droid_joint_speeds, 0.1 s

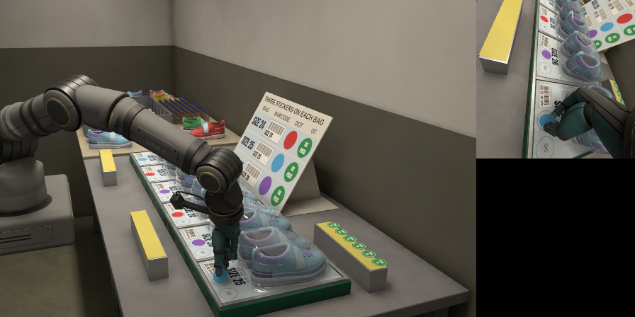R joints 57 59 17 56 3 68 -97, 429 -369 28, -23 -24 -94, 64 69 -33, 2, tips 13 29 104, 13 51 106, 5 36 62. Torso joints 536. Base. Camera 163 -1129 505, 35 89 -30, 93 -36 1

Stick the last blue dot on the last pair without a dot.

[0.35, 0.32, 0.29, -0.26, 0.37, 0.26, -0.37, 0.97, 0.000, 0.000, 0.000, 0.000, 0.000, 0.000, 0.000, 0.000, 0.000, 0.000, 0.000, 0.000, 0.00]
